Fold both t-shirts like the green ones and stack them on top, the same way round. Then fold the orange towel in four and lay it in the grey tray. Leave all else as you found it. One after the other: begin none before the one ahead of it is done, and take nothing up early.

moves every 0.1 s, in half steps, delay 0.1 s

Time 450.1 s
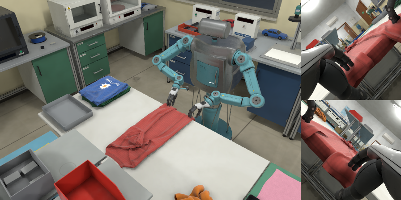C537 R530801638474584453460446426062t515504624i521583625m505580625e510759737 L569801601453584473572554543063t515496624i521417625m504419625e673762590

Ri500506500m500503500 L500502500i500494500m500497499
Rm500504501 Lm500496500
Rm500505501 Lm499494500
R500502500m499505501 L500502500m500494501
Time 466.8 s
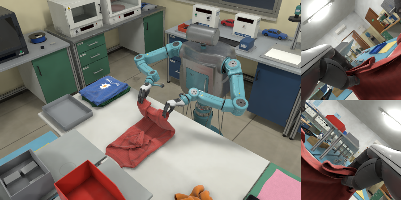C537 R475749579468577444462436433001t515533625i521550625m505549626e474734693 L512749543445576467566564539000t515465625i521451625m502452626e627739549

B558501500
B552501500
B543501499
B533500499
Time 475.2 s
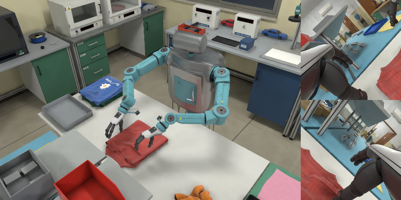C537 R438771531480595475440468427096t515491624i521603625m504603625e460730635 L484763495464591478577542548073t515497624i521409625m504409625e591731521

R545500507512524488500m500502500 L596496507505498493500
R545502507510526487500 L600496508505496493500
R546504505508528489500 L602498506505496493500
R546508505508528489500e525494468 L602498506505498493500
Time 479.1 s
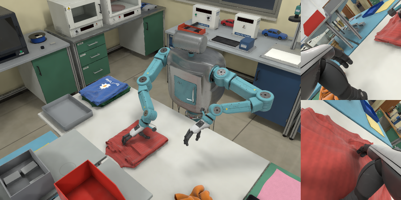C537 R468798536500600501404500473096t515464606i521630607m504630608e483736615 L551761502479597485578526556074t515498624i521409625m504409625e653717532

hold
R498500500
hold
R500502500
R500504500
R500504500
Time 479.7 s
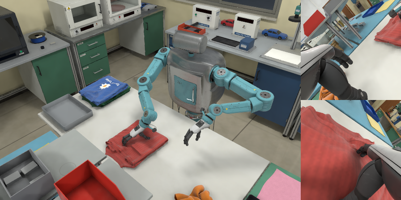C537 R468798536500600500404500472096t515464606i521630607m504630608e483736615 L551761502479597485578526556074t515498624i521409625m504409625e653717532

R500504500
R500504500
R500504500m500500501
hold
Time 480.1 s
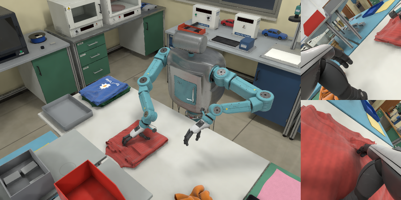C537 R468799536500600500404500472096t515464606i521630607m504630608e484737615 L551761502479597485578526556074t515498624i521409625m504409625e653717532

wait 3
R500502500
R500504500
R500506500
hold
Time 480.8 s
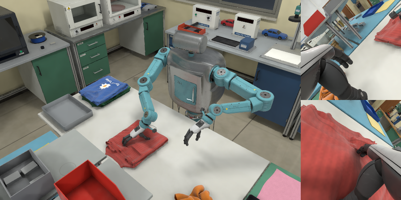C537 R468800536500600500404500473096t515464606i521630607m504631608e484737615 L551761502479597485578526556074t515498624i521409625m504409625e653717532

hold
R500504500
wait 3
R500504500t499500501
R500506500
hold
hold
R500506502500500498500m500499501
Rt501500500
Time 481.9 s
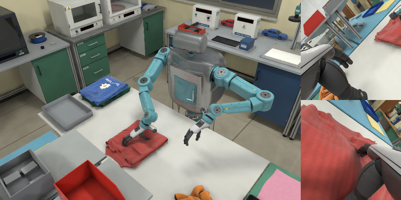C537 R468800536499600500404499473096t514464607i521630607m504631608e484737615 L551761502479596485578526556074t515498624i521409625m504409625e653717532

hold
Ri501499500m500498501
hold
Rt500500499
R500506500
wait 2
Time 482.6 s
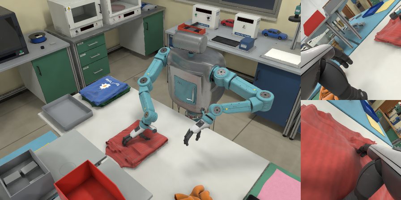C537 R468800536499600500404499473096t515463606i522629607m504630608e484737615 L551761502479596485578526556074t515498624i521409625m504409625e653717532

hold
R502506502500498498500
R505506505501490496500i500501500
R507506507501484496500t500501501
R509506509501480496500
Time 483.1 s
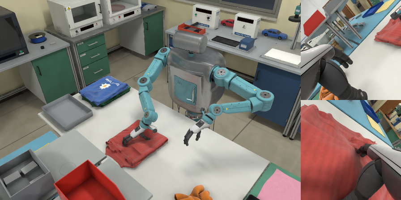C537 R468800536499600500405499470096t515463605i522630607m503631607e483738616 L551761502479596485578526556074t515498624i521409625m504409625e653717532

R511506510501478496500
R513506510501476496500i500499500m501497502
R513508510501474496500
R512508512503474496500m502496503
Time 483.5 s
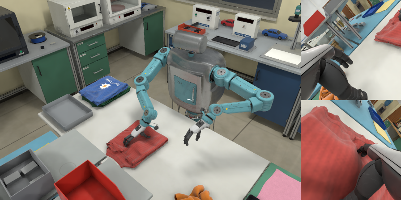C537 R470800538499600499410499456096t515464606i521631607m503632607e477738620 L551761502478596485578526556074t515498624i521409625m504409625e653717532

R512508512503472496500i499499501
R514508512501470496500
R514508512501468496500m502495503
R516508513503468496500m502494504
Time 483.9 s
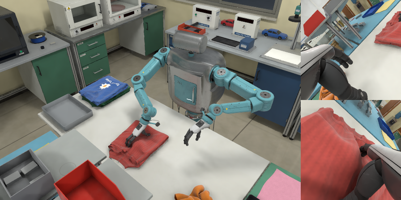C537 R472800540499600499420499440096t515464606i521630607m503632607e471739625 L551761502478596485578526556074t515498624i521409625m504409625e653717532

R516508515503468496500
R516508515503466496500m503493504
R516508517503464496500i500499501
R516508517503464496500t500499500
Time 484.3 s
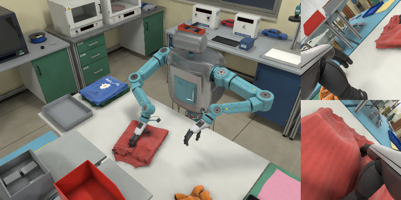C537 R475800543499600499436498423096t515464606i521630607m503632608e466739631 L551761502478596485578526556074t515498624i521409625m504409625e653717532

R516510517503462496500
R518510517505462497500
R518508517505462497500t499500500i501499500
R518508517505460497500
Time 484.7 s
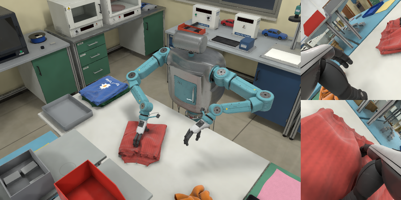C537 R478800546499600498458498409096t516463606i521630607m504631608e462738636 L551761502478596485578526556074t515498624i521409625m504409625e653717532

R517510519505460497500m502494504
R517510519503460496500
R519510519505460497500t499501500
R517510519504458499500m502494503
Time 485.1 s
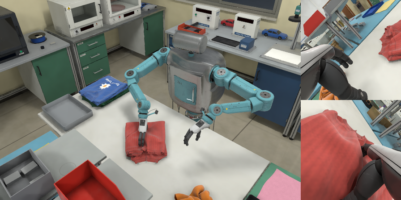C537 R481800549500600498485498401096t515463606i522629607m504630608e459737641 L551761502478596485578526556074t515498624i521409625m504409625e653717532

R519510519504458499500
R519510521504458499500i499500500
R519510521506458499500
R517510519506458499500i500501500
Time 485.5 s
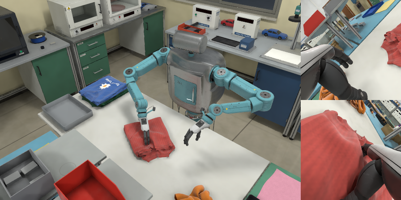C537 R484800552500600498514498401096t515464606i522629607m504629608e457735644 L551761502479596485578526556074t515498624i521409625m504409625e653717532

R517510519504458499500
R517510521504458499500t500500499m502496503
R517510521506458501500t500499499
R517510519506458501500
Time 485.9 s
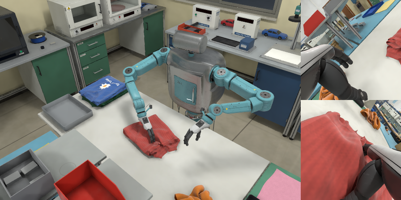C537 R488800556501600498542497409096t515464606i521630607m504629608e456734644 L551761502479596485578526556074t515498624i521409625m504409625e653717532

R517510519504458501500
R517510521504458501500
R517510521506460501500
R517510519506460501500m502496502
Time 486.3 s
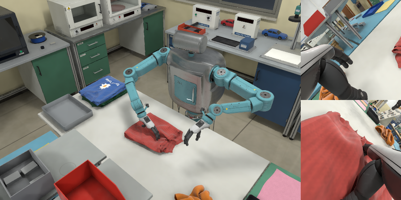C537 R491800559502600498566497425096t515463605i521630607m504630608e457737644 L551761502479597485578526556074t515498624i521409625m504409625e653717532

R515510519504460503500
R515510519504460503500
R515510519504460503500
R516510517504460503500
